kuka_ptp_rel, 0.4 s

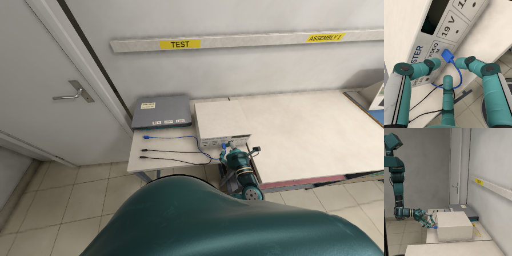R joints 87 -7 128 82 -80 122, 310 -274 877, 73 -12 -67, -66 11 -74, 29, tips 0 -23 153, 20 11 153, -20 12 153. Torso joints 583. Base. Head -17 55. Camera 99 -21 1467, 55 -17 -82, -30 -96 0

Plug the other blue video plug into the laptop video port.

PTP_REL {A1 -0.20, A2 -0.10, A3 1.30, A4 1.06, A5 -1.20, A6 0.64}
GRIP(28.5)
SET_thumb({thumb_x 0.0, thumb_y 1.0, thumb_z -0.5})
SET_index({index_x -1.0, index_y -0.5, index_z -0.8})
SET_middle({middle_x 1.9, middle_y -1.0, middle_z -0.2})
